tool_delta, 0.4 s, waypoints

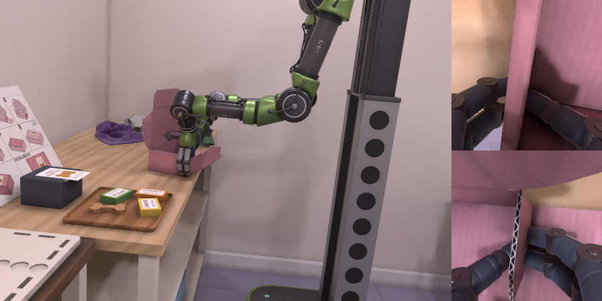R -120 392 1602, -40 92 -2, 16 9 98, 0, tips 0 -10 144, 12 6 145, -12 2 144. L -100 397 1364, 0 100 -10, 28 9 95, 0, tips 0 5 140, 12 -14 144, -12 -9 143. Base. Camera 414, 2 22 97, 100 -8 0

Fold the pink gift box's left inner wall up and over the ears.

R493502505509497480500t500524486i500482491m500486494 L453525504498496480500t500488493i500515494m500512495 B500500500
